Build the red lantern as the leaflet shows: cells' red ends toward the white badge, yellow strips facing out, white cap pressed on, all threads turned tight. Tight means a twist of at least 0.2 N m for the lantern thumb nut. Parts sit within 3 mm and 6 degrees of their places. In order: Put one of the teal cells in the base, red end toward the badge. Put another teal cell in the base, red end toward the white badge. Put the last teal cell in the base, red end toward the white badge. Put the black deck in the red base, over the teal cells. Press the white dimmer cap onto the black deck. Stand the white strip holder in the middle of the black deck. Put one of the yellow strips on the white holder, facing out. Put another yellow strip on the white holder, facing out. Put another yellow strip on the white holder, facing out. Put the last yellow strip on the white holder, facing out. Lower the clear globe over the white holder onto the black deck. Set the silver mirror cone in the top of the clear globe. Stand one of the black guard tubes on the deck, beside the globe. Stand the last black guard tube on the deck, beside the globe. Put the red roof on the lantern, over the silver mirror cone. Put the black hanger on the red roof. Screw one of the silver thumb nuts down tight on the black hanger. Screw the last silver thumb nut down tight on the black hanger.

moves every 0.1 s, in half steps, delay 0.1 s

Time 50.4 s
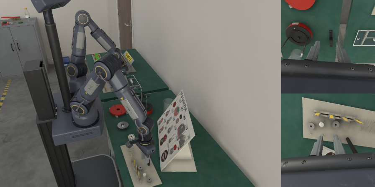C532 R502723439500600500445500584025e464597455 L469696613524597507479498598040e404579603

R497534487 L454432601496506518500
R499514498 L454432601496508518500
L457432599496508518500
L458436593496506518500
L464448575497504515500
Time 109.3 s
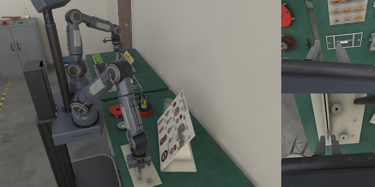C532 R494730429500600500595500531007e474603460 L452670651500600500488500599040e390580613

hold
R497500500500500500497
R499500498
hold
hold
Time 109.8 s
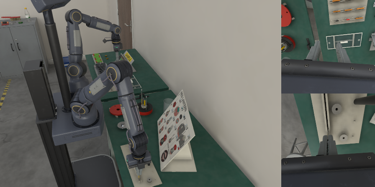C532 R494730429500600500595500531001e474603460 L451670651500600500488500599040e390580613

hold
R498468501e490482520
R498436504500498500500
R505404519500490500500
R510388535500478500500
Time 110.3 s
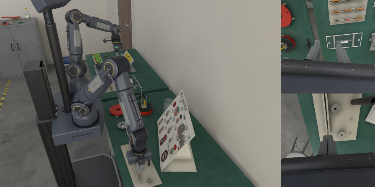C532 R494721429499600500595500532001e471599464 L452670651500600500488500599040e390580613

R519400564500462500500
R529420591500446500500
R537448610500434500500
R539472624500426500500
R539492626500424500500
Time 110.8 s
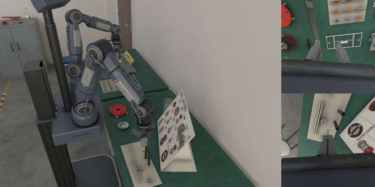C532 R502700451500600500571500570001e454585473 L451670651500600500488500599040e390580613

R541502625500424500500
R539506624501424502500
R539504624501424502500
R540504628502424499500
R540506628502424499500
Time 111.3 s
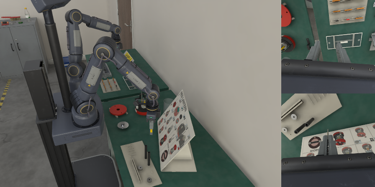C532 R513701485499600500508500600001e458585482 L452670651500600500488500599040e390580613

R539506624500426500500
R541504625500424500500
R542504627502424499500
R540506621502426499500
R538506625502424499500
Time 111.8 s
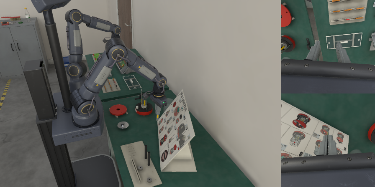C532 R524703519500600499441500581001e468591495 L451670651500600500488500599040e390580613

R533506626502424499500
R526504629502424499500
R514504630500422500500
R493506629500424500500e518542567
R469506624502428499500e506532564
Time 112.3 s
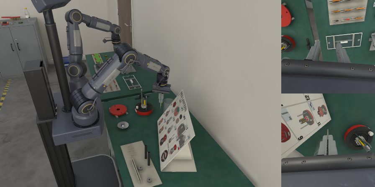C532 R530704553500600499403500522001e479603510 L451670651500600500488500599040e390580613

R439504608502440499500e490512553
R414508589502452499500
R405528573502460499500
R417546556500470500500
R449550532501482502500
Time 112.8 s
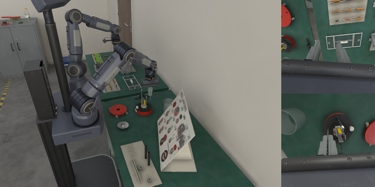C532 R511709579500600499403500474001e476606524 L451670651500600500488500599040e390580613

R479542511
R494524499
R496508498500500500500
hold
hold
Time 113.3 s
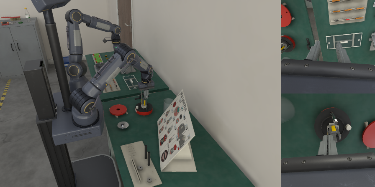C532 R506717582500600499405500469001e476610529 L451670651500600500488500599040e390580613

hold
R500498497
hold
R501498494
R501498494
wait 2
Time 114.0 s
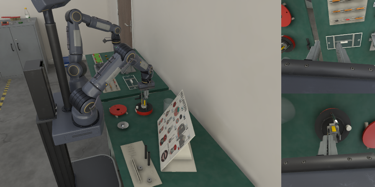C532 R507717582500600499405500469001e476610528 L451670651500600500488500599040e390580613

R496502498
R493508498500502497500
R496510498
R499510498500502500500
hold
R498504497
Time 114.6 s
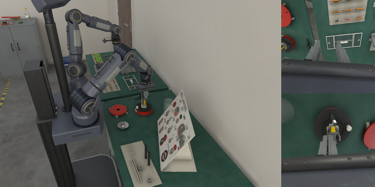C532 R506719582501600500405501470001e476610529 L451670651500600500488500599040e390580613

hold
hold
hold
R498496497
R498488497
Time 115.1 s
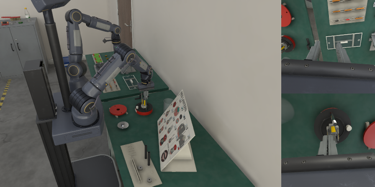C532 R506719582500600499405500470001e476610529 L451670651500600500488500599040e390580613

R499486498
hold
hold
hold
R498504497
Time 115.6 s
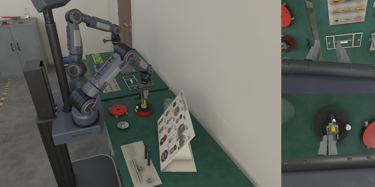C532 R506717582500600499405500470001e475609529 L451670651500600500488500599040e390580613

R498510497
R499512496
R500508497
R499504498
hold
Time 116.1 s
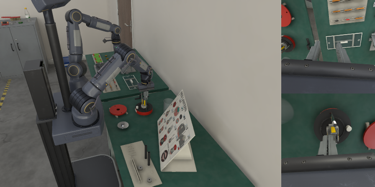C532 R506719582500600499405500470001e476610529 L451670651500600500488500599040e390580613

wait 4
R498498497
hold
hold
hold
R499506498
R499512498500498500500
R498514497
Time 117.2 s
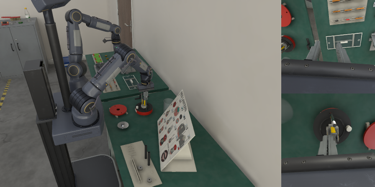C532 R506721582500600499405500470001e476611530 L451670651500600500488500599040e390580613

R499510498502498499500
R499506498
hold
hold
R498500497500500500513
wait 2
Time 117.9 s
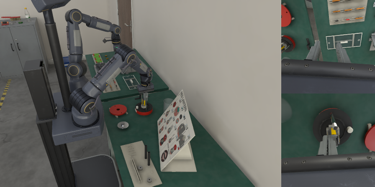C532 R506722582501600500405501469001e476612530 L451670651500600500488500599040e390580613

hold
hold
hold
R499484498
R499460498
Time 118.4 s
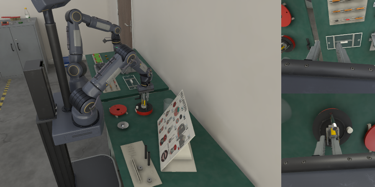C532 R506722582501600500405501469014e476612530 L451670651500600500488500599040e390580613

R519444508500500500540
R552446525500500500540
R584460537500500500540
R602478535500498500540
R607490511500498500540
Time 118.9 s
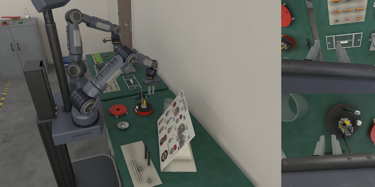C532 R518711588501600499405500469023e478613530 L451670651500600500488500599040e390580613

R606492477500500500540
R594496448502500499540
R583502434502500499532
R562512442
R533522464
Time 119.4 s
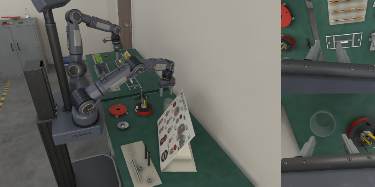C532 R544710579500600500405500468073e488628529 L451670651500600500488500599040e390580613

R514520482
R502510493
hold
hold
R499498498
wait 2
R499518498501498502500
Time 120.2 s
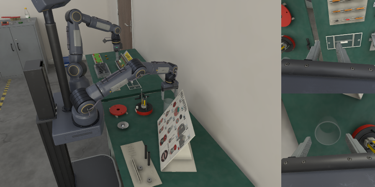C532 R547714576500600500405500468086e490631527 L451670651500600500488500599040e390580613

R500536497
R500546497
R500542497
R499536498
R499522498
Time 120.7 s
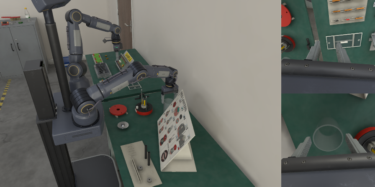C532 R547724576499600500406500467086e492638528 L451670651500600500488500599040e390580613

R499510498
hold
hold
R498498497500500500495
hold
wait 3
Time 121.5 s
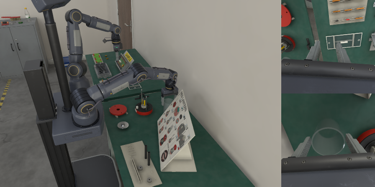C532 R547726576500600500406500467086e492638528 L451670651500600500488500599040e390580613

R497498500502500499495
hold
R499498498500500500495
hold
hold
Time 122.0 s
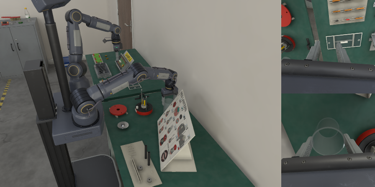C532 R547726576500600500406500467075e492638528 L451670651500600500488500599040e390580613

hold
R498498497500500500495
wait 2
R496468501
R489436506
R471410522500500497500
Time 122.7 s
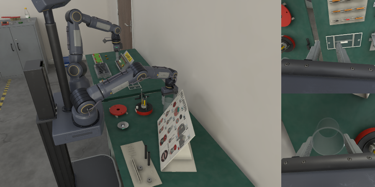C532 R547722576500600500405500467075e492637528 L452670651500600500488500599040e390580613

R448402537
R428406550500500497500
R413414551502500499500
R404420536502500499500
R400420514503500498500
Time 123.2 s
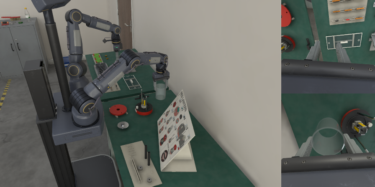C532 R530698588502600501406502467075e482618529 L451670651500600500488500599040e390580613

R395426485502500496500
R398448462500500497500
R416510459
R439574466500500500500
R464612480
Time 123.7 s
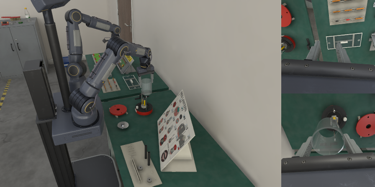C532 R505690582505600502406506467075e468597520 L451670651500600500488500599040e390580613

R481612489
R492588493
R496560495502500499500
R498526497
R498508497
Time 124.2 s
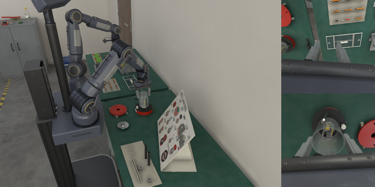C532 R502714580505600502406506468075e472603526 L451670651500600500488500599040e390580613

hold
hold
R499504498
R499508498500502500500
R499510498
R499506498
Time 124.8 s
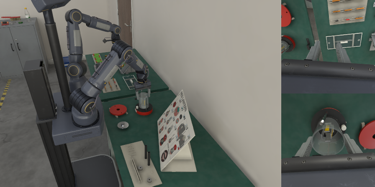C532 R502715580505600502405506468075e472604526 L451670651500600500488500599040e390580613

R498504497
hold
R498500497500500503500
R499500498498500504500
R502500499499500506500
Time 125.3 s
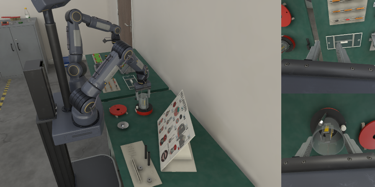C532 R501717580504600502405504468075e473606527 L451670651500600500488500599040e390580613

R503500500499500506500
R503500500499500506500
R502500499498500504500
hold
hold
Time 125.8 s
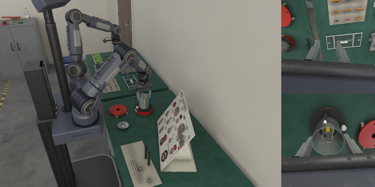C532 R502717581500600500405500468075e475608527 L451670651500600500488500599040e390580613

hold
R499500498
R500502497
R500502497
hold
R499500498
hold
R499500498500500500511
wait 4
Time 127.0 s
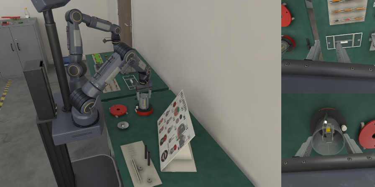C532 R502717581500600500405500468075e475608527 L451670651500600500488500599040e390580613

hold
hold
hold
R499494498
R499466498e488484494
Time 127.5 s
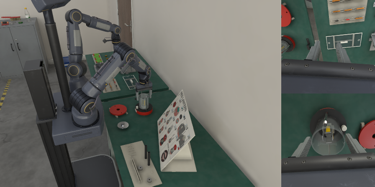C532 R502718581500600500405500468086e475608527 L451670651500600500488500599040e390580613

R494438495500502500495e477468483
R460428480500518500500
R422442461500536500500
R399478447500550500495
R393518436498558501500
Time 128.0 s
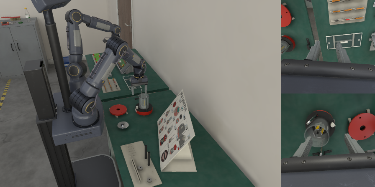C532 R492704576500600501401501486076e466597522 L451670651500600500488500599040e390580613

R401538420498564501495
R414544402500566500500
R438544386500564500495
R456546377498560501500
R471560386498554501495
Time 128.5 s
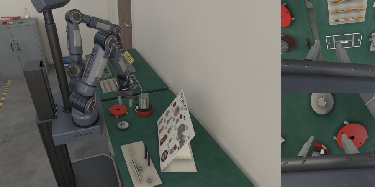C532 R470715551500600500410500543066e453588517 L451670651500600500488500599040e390580613

R479570407500542500500
R488566441500526500495
R492552470500512500500
R495528491500502500495
R498508497500500500500
